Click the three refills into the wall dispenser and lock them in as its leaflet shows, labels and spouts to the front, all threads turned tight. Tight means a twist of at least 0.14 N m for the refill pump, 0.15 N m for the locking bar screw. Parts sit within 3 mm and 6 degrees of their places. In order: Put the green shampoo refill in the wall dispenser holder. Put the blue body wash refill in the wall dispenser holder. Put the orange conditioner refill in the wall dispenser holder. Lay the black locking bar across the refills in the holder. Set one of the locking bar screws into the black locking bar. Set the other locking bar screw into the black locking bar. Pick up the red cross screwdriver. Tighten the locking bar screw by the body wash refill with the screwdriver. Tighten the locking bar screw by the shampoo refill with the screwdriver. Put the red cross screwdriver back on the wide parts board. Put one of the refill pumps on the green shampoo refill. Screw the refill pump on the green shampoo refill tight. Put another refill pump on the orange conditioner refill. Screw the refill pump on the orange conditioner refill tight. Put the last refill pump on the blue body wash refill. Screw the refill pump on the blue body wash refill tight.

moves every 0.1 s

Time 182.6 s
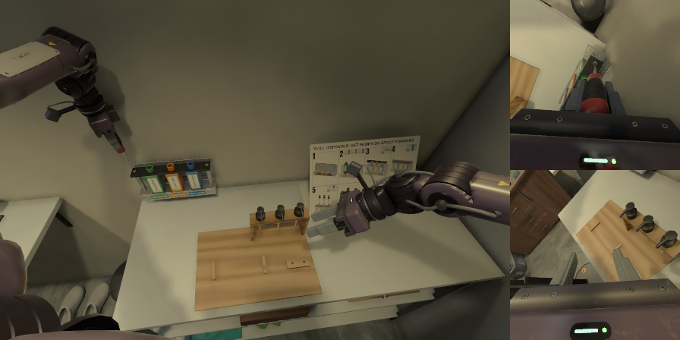C547 R532626320426567505541538583056e617542255 L391618386499600508457492590029e402537307 E516547

L501498498500535502500
L501496498500508500500
L502496498500477498500
L503497497501454497500
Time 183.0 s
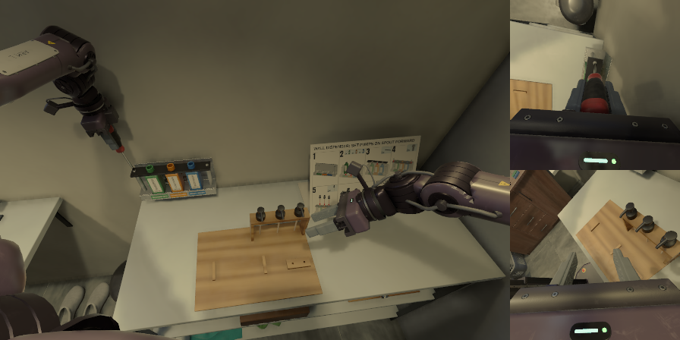C548 R532626320426567505541539583056e617542254 L391618386499600508470493595029e402537307 E516547

L502498496501445496500
L501498497501443495500e504505504
L501499497500442495500
L502499498500442495500
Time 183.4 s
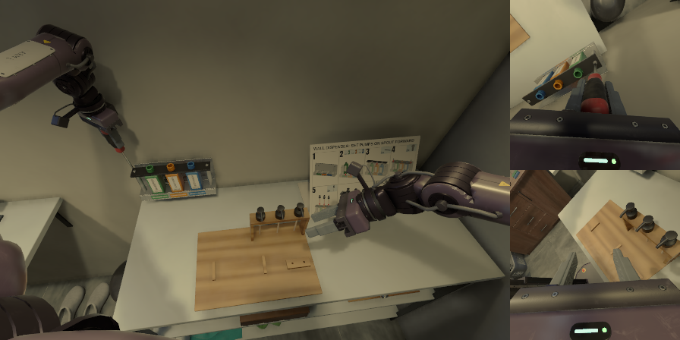C548 R532626320426567505541538583056e617542254 L391618386499600508408496538029e401540307 E516547

L502499498501442496500
L502499497501447496500e503503503
L502501496500467497500
L501502497500493499500
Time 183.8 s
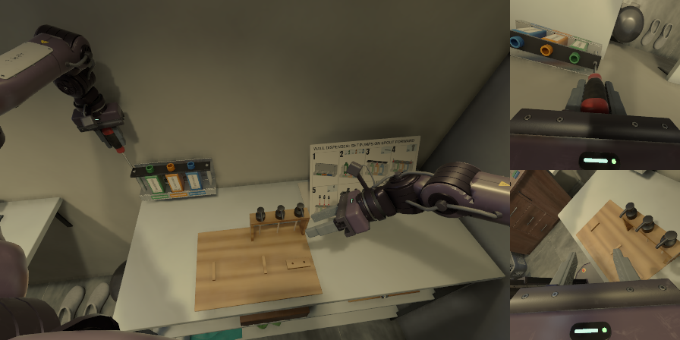C548 R532626319426567505541539583056e617542254 L392618386499600508405502467029e401541307 E516547

L501502497500523502500
L501502498500547504500
L500501498499556504500
L500501498499558505500e507493504
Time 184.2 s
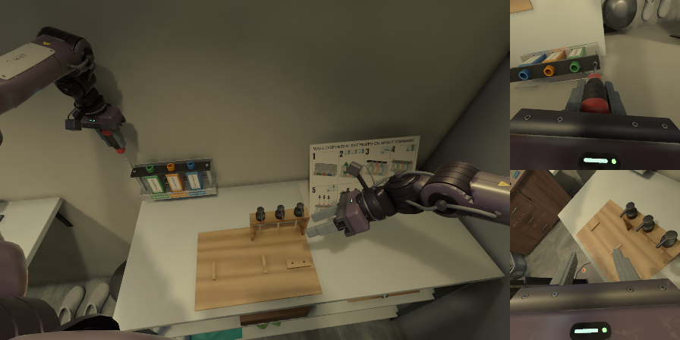C547 R532626320426567505541538583056e617542255 L391619386499600508403497523029e401540307 E516547

L501501498500559505500
L501501498500559505500
L500501499499559504500
L501500499499555504500
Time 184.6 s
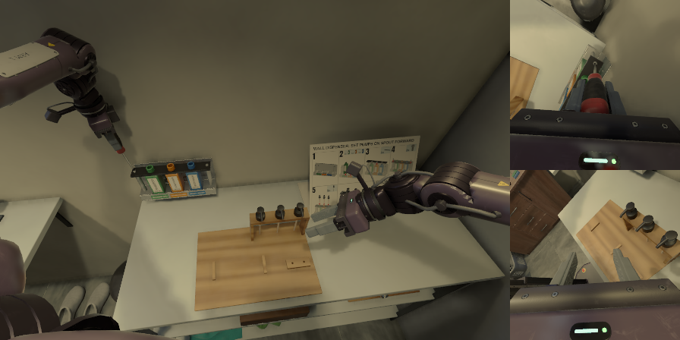C547 R532626320426567505541538583056e617542255 L391619386499600508457492590029e402537307 E516547

L502498499500535503500
L502496498500509500500
L502496498500478498500
L502497497501454496500
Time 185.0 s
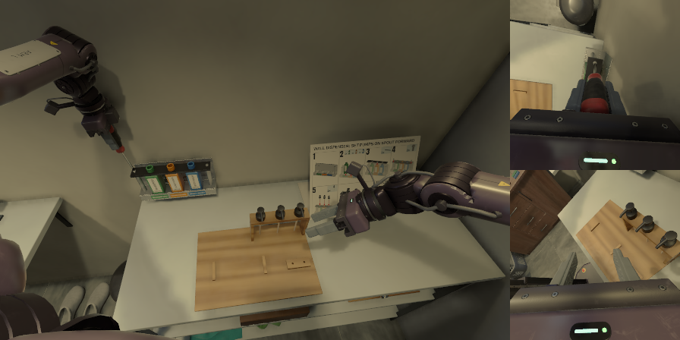C548 R532626319426567505541539583056e617542254 L391618386499600507470493595029e403536307 E516547

L501498496501445495500
L501499496501443496500
L502499497501442496500e504504504
L502499497501442495500
